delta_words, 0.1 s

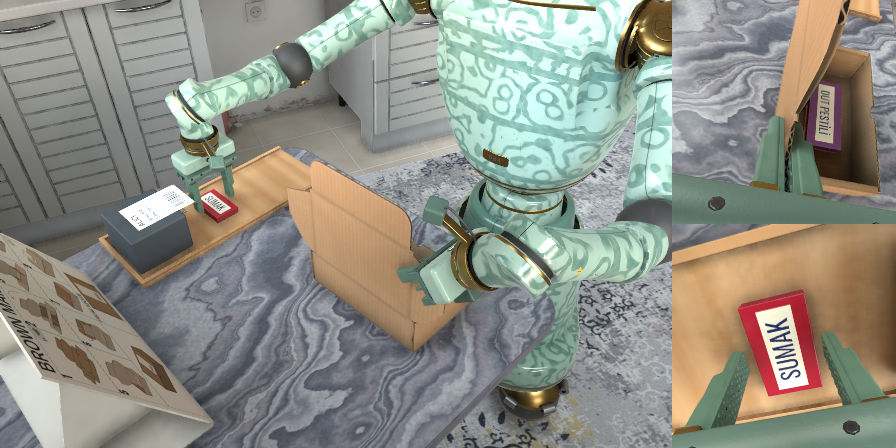R -277 717 934, 0 100 1, -74 1 -67, 61. L 73 588 582, -53 65 55, 72 1 69, 2. Base. Camera 752, -3 65 76, 100 5 0

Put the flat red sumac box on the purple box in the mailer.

R down 9 tipaway 0 L right 0 tipaway 0 close 2 B500500500
